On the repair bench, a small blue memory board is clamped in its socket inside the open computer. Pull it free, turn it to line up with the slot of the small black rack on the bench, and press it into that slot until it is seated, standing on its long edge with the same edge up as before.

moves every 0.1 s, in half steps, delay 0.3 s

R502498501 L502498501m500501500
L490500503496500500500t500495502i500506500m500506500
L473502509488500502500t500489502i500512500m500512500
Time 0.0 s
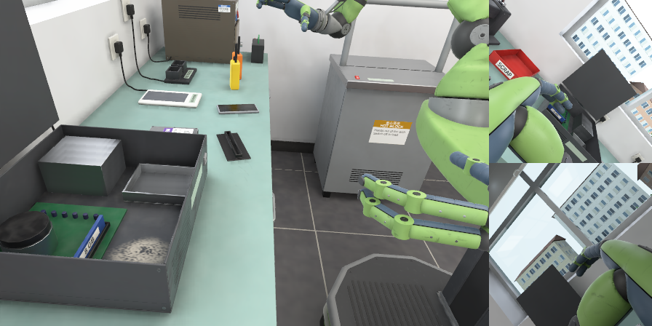C532 R526532488451504413417465544118t515472641i523610644m506610644e616459525 L549546325457517589590496544118t515527641i523390644m506390644e632454304

L448506518480502503500t500489502i500512500m500512500
L426508524471502501500t500492503i500512500m500512500
L407510527462502502500t500490500i500512500m500512500
L394512533458502503500i500512500m500512500
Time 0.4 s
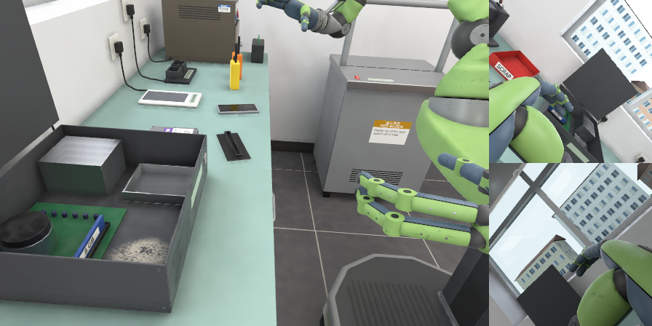C532 R525532488452504413417465544118t515472641i523610644m506610644e616459525 L546547326457520588590498544106t515520643i523399644m506399644e632454304

L386514536454504503500t500495498i500512500m500512500
L381516539454504503500t500495500i500512500m500512500
L381516539451502504500t500493499i500512500m500512500
L381516539451502504500t500490499i500512500m500512500
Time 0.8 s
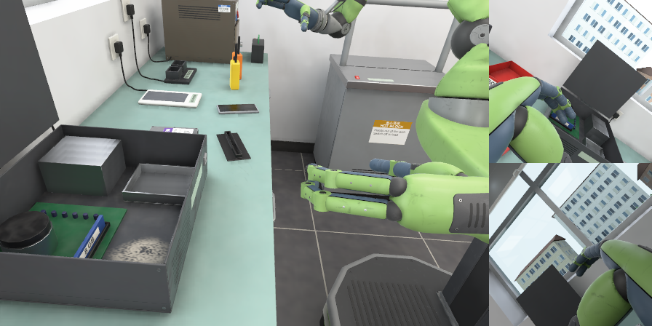C532 R525532488451504413417465544118t515472641i523610644m506610644e616459525 L529550331459538583591509541080t515508644i523414644m506414644e627455305

L380518540451502504500t500493500i500512500m500512500
L380520540454502503500t500491501i500511500m500511500
L383524539454502503500t500488502i500505500m500505500
L385528540451502504500t500488501i500503500m500503500
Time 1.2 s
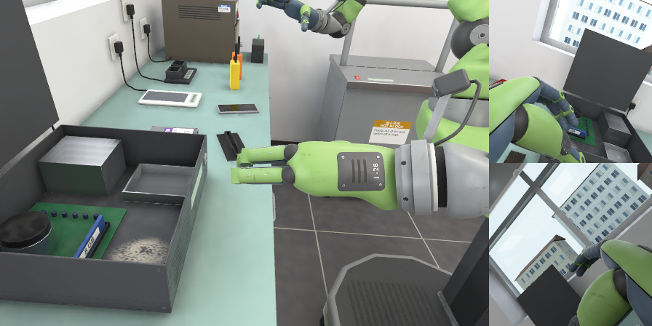C532 R526532488451504413417465544118t515472641i523610644m506610644e617459525 L508554337460560569591521534059t515502644i523429644m506429644e618458304

L385532540451502504500t500488501
L385536540451502504500t499500500i500502500
L386540538451502504500t500495501i499505499m500503499
L387544539451502504500t500497500i500500499m500501500
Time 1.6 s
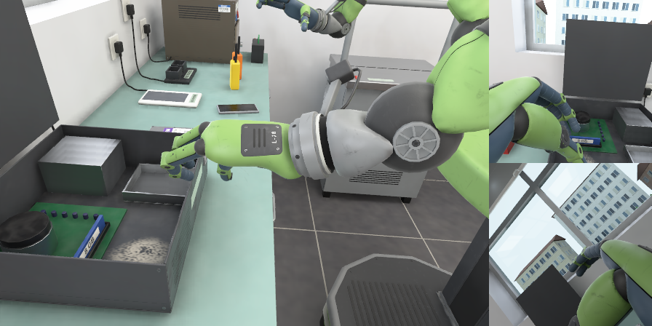C532 R525532488451504413417465544118t515472641i523610644m506610644e617459525 L486560343460576551592531525037t515489646i523437644m506437644e604463307

L390550538451502504500i500499500
L393556537451502504500t500497500
L397564536453502505500t500495500i500503499m500501499
L400570535457502506500t500488501i499508498m500503499
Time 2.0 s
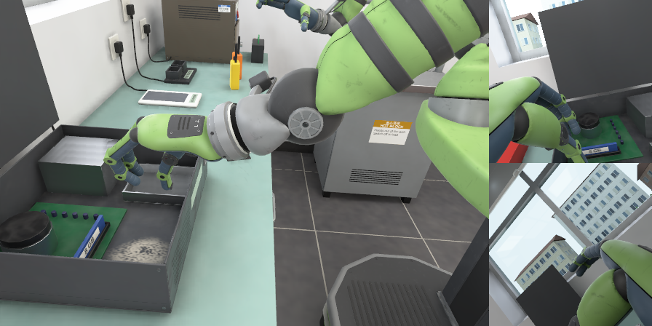C532 R525532488451504413417465544118t515472641i523610644m506610644e617459525 L466568348460587529592538513029t515483647i523440643m506439643e585468320

L411574529468502504500t500499500i500501500m500499500
L425574522i500496502
L444566512490500503500i501494502
R503498497 L460554508
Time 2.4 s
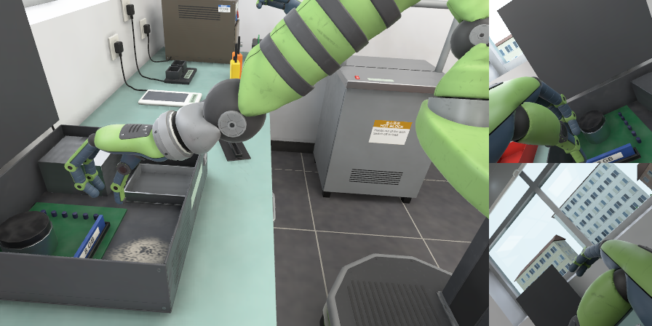C532 R525532488451504413417465544118t515472641i523610644m506610644e617459525 L448580354459591506591541501018t515475647i522443642m506440643e568477342

L477534504
L488516502
hold
R503498499 L501500498
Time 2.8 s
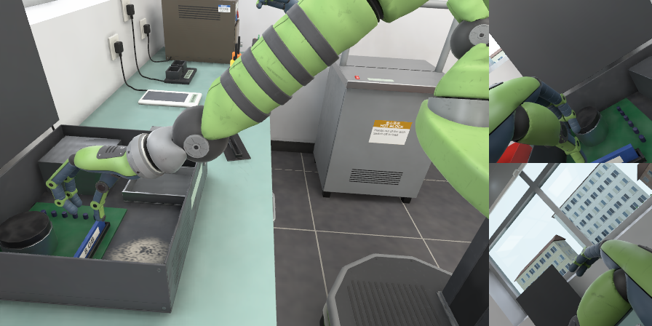C532 R526532488451504413417465544118t515472641i523610644m506610644e617459525 L438591356458591501591542498027t515480647i523438644m506438643e559490351

hold
hold
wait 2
L503496497
hold
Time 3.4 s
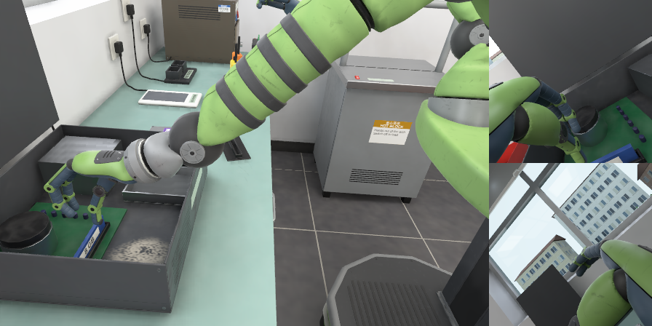C532 R526532488452504413417465544118t515472641i523610644m506610644e617459525 L437593356458591501591542498027t515480647i523438644m506438643e557493352

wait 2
L496514500501500496500
L489532500502502490500
L483554500501502486500
L483562500500502483500
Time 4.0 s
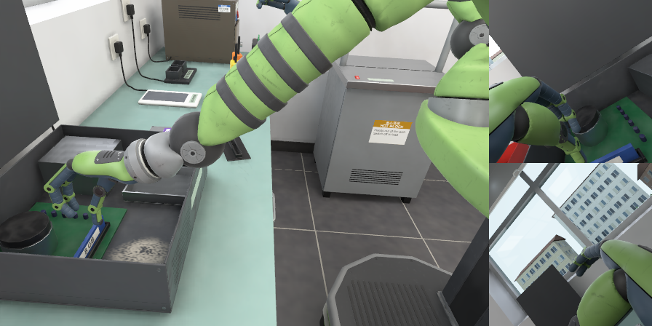C532 R526532488452504413417465544118t515472641i523610644m506610644e617459525 L437593356458591501591542498027t515480647i523438644m506438643e557493352

L488560502501502487500
L494550500
L498536499
L501524498
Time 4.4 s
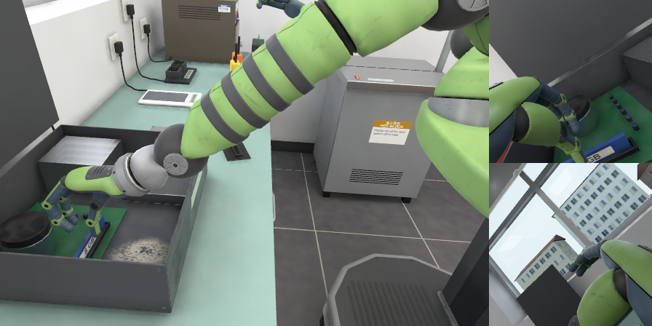C532 R526532488451504413417465544118t515472641i523610644m506610644e617459525 L434602356466594501594534497027t515480647i523438644m506438643e554500350

L502512501
L503504499
hold
hold
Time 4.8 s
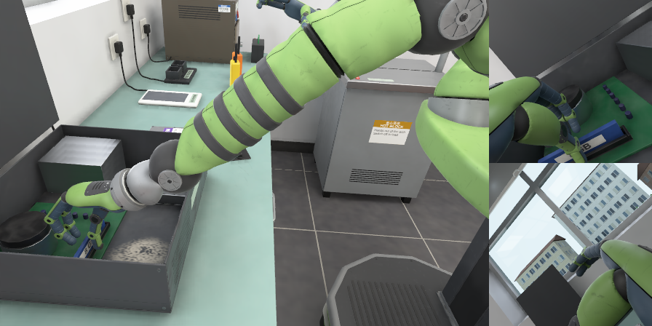C532 R526532488452504413417465544118t515472641i523610644m506610644e617459525 L434609357468595502595533497027t515480647i523438644m506438643e552507349

Lt502487499i501509498m500506501
hold
Lt502487499i500508498m500506501
Li498507499m500507500
Lt501493500i498507499m500507499
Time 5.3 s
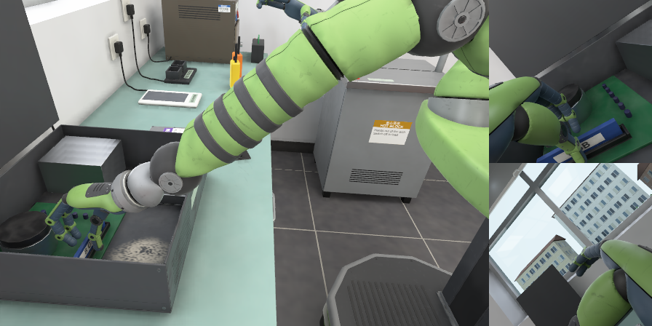C532 R526532488452504413417465544118t515472641i523610644m506610644e617459525 L434609357467594502594533497023t515477647i524440644m506439644e552507349

Lt501490500m500507499
Lt502487499m500508497
Lt502483498m500509497
Lt502483498m500510496
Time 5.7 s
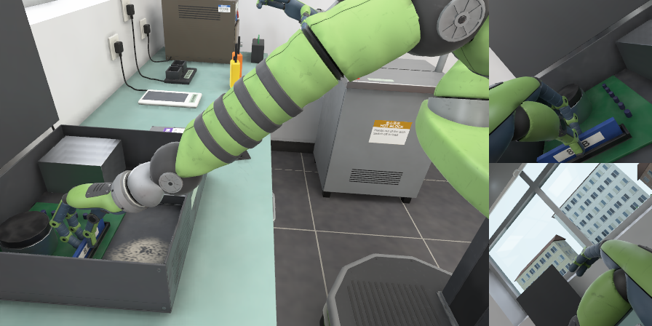C532 R526532488452504413417465544118t515472641i523610644m506610644e617459525 L434609357467594502594533497006t517468646i523447643m506447645e552507349

Lt503481498m499510495
hold
hold
L501494498500500500500
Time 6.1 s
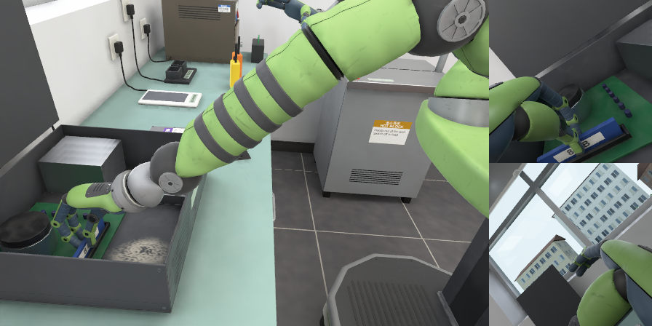C532 R526532488452504413417465544118t515472641i523610644m506610644e617459525 L434609357467595502594533496004t517467646i523447643m506448645e552507349

L501490498
L500484500
L502478501
L502470501
L503464499
L503460499
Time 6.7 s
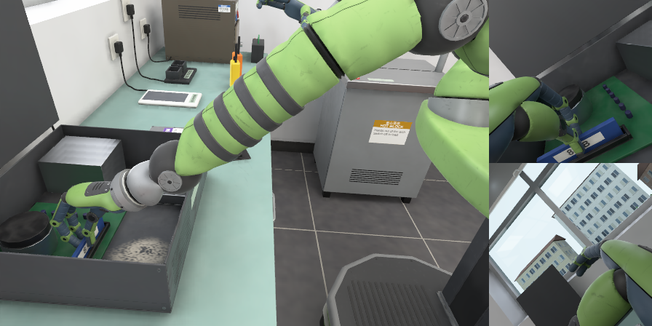C532 R526532488452504413417465544118t515472641i523610644m506610644e617459525 L434608356468595502595532496004t517467646i523447643m506449645e552507349

L503458499
L503464499
L503476499
hold
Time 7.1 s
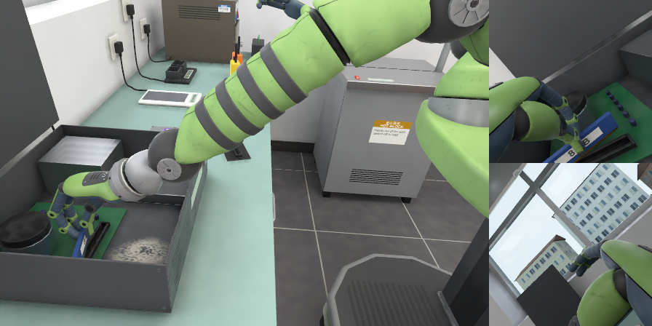C532 R526532488452504413417465544118t515472641i523610644m506610644e617459525 L434603357467595502594533496003t519466646i524446644m506450644e553503349

L501492498
hold
hold
hold
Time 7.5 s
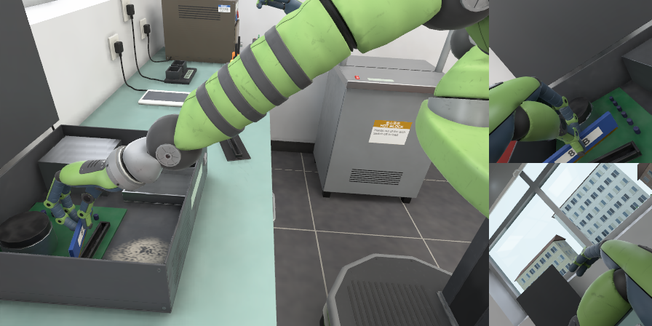C532 R526532488452504413417465544118t515472641i523610644m506610644e617459525 L434598357467595502594533496003t519466646i524446644m506450644e554500349

L510486513
L519472527499500502500
L530456549500500504500
L539448563501500507500
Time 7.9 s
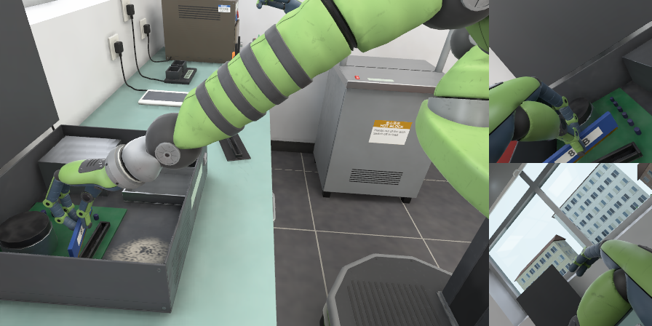C532 R526532488452504413417465544118t515472641i523610644m506610644e617459525 L434598357467595502594533496003t519466646i524446644m506450644e554500349

L549442578502498512500
L556440587500498515500
L561442595500498517500
L562448598500498515500
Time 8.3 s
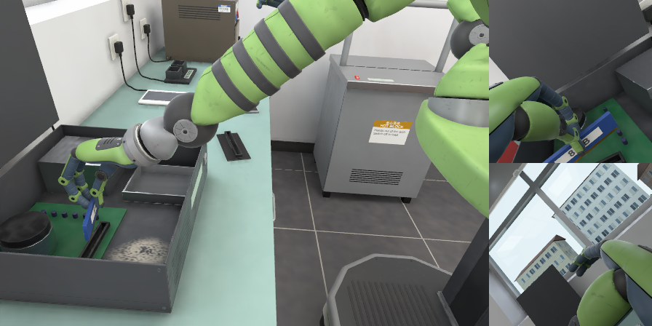C532 R526532488452504413417465544118t515472641i523610644m506610644e617459525 L439591365465593502593535496003t519466646i524446644m506450644e557492355

L563454601500496511500e554456608
L563460601500496506500e558464609
L564464603e560470608
L563470605
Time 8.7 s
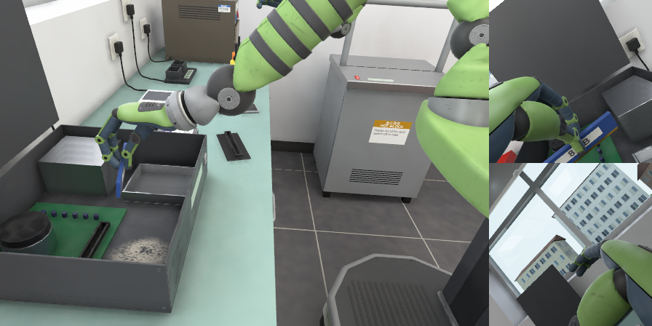C532 R526532488452504413417465544118t515472641i523610644m506610644e617459525 L448581382456590503590544498003t519466646i524446644m506450644e566481371

L563474607500498500500
L565480608
L565484608500496500500
L565490608
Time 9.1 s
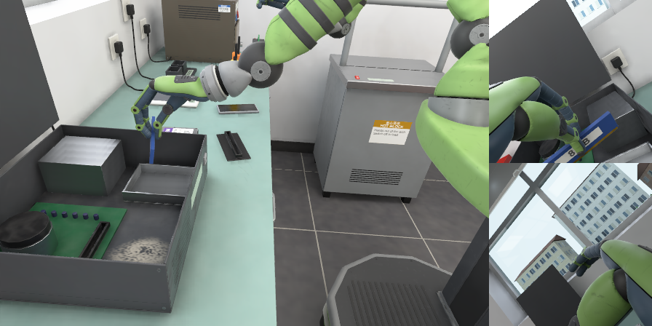C532 R526532488452504413417465544118t515472641i523610644m506610644e617459525 L459575401454589502589546499003t519466646i524446644m506450644e576474389

L565496608
L565502606501498498500
L565508606
L565514608501496498500
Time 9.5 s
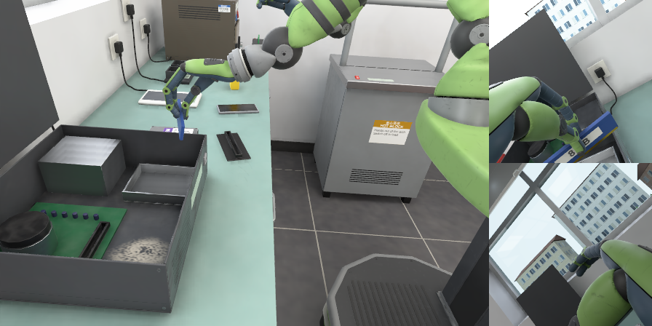C532 R526532489452504413417465544118t515472641i523610644m506610644e617459525 L470573420454589501589546501003t519466646i524446644m506450644e588473407

L563522607
L562532604500498496500
L558542598500498489500
L555554593500498485500
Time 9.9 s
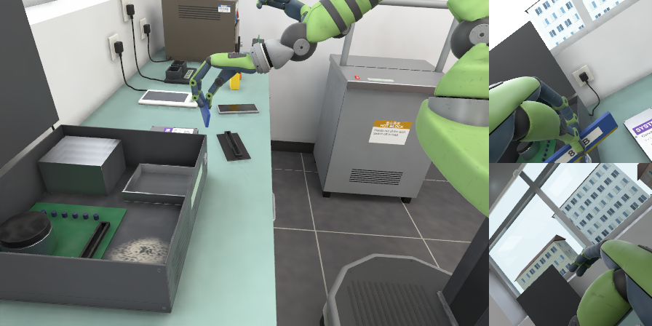C532 R526532489452504413417465544118t515472641i523610644m506610644e617459525 L481575439455589501589545502003t519466646i524446644m506450644e602478425

L549568587500500483500
L543580575500500485500
L532584554501500487500
L523582535500500489500
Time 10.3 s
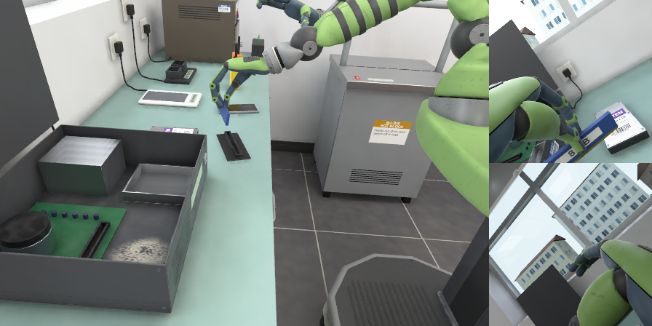C532 R526532489452504413417465544118t515472641i523610644m506610644e616459525 L491583457461592501592539503003t519466646i524446644m506450644e619495443

L512568518
L508554507
L504530501
L503512499
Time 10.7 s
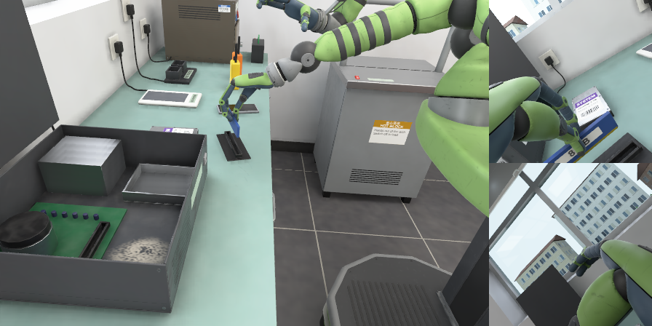C532 R526532489451504413417465544118t515472641i523610644m506610644e616459525 L496598466468595501595532503003t519466646i524446644m506450644e626515452

hold
hold
hold
L501508498
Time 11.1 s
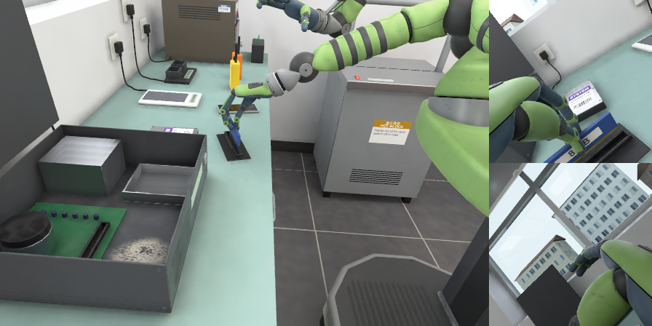C532 R526532489451504413417465544118t515472641i523610644m506610644e616459525 L497604467469595501595531503003t519466646i524446644m506450644e625520453

L501518498503500499500
L503524499
L502520501
L502512501
hold
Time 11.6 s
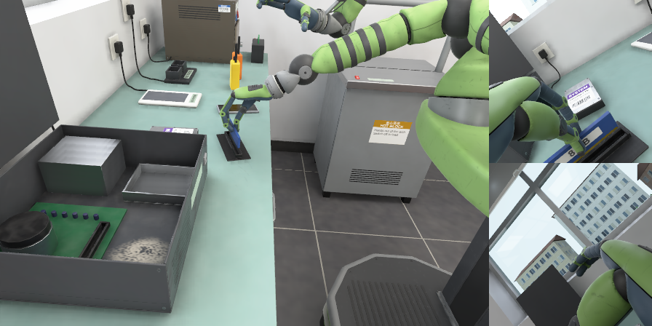C532 R526532489452504413417465544118t515472641i523610644m506610644e616459525 L497606467469595501595531503003t519466646i524446644m506450644e624521453

hold
hold
hold
L503500499
